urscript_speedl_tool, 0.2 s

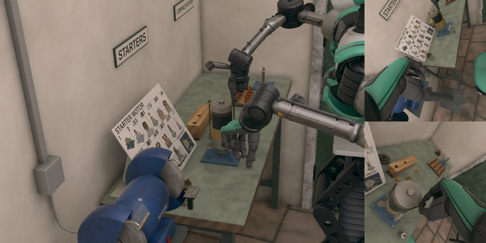R 152 715 1630, -1 100 0, 4 0 100, 3, tips 15 34 124, 16 58 126, 7 45 63, -10 43 56, -22 42 51. L 124 614 1045, 0 100 1, 38 1 -92, 24, tips 15 -27 124, 23 -67 125, 6 -66 125, -10 -41 66, -21 -39 60. Base. Camera 956, -2 44 90, 100 5 0

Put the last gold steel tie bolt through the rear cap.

speedl(in_tool([0.001, 0.000, -0.001, 0.01, 0.00, -0.96]), a=5) # right
rq_move(238) # right
set_thumb([-0.002, -0.012, 0.001]) # right
set_index([-0.003, 0.012, 0.001]) # right
set_middle([0.000, 0.000, 0.000]) # right
set_ring([0.000, 0.000, 0.000]) # right
set_little([0.000, 0.000, 0.000]) # right
speedl(in_tool([0.000, 0.000, 0.000, 0.00, 0.00, 0.00]), a=5) # left
rq_move(190) # left
set_thumb([0.000, 0.000, 0.000]) # left
set_index([0.000, 0.000, 0.000]) # left
set_middle([0.000, 0.000, 0.000]) # left
set_ring([0.000, 0.000, 0.000]) # left
set_little([0.000, 0.000, 0.000]) # left
set_base([0.000, 0.000, 0.00])
